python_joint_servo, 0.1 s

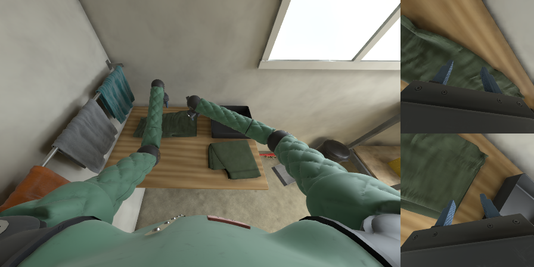R joints 51 19 -68 87 32 -82 15, 857 37 897, 40 0 -92, 65 -70 28, 58. L joints 40 2 3 63 -5 -99 30, 968 304 877, 7 8 -99, 57 -82 -3, 64. Torso joints 853. Base. Head 0 52. Camera 143 1 1605, 61 0 -79, 0 -100 0
right.servo_j([0.889, 0.323, -1.190, 1.520, 0.557, -1.427, 0.269])
right.gripper.move(0.058)
left.servo_j([0.705, 0.026, 0.051, 1.100, -0.087, -1.723, 0.529])
left.gripper.move(0.064)
torso.move(0.853)
base.move(0.000, 0.000, 0.000)
head.move(0.000, 0.901)

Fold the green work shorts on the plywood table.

right.servo_j([0.845, 0.329, -1.170, 1.572, 0.490, -1.437, 0.401])
right.gripper.move(0.061)
left.servo_j([0.713, 0.025, 0.028, 1.080, -0.049, -1.723, 0.425])
left.gripper.move(0.067)
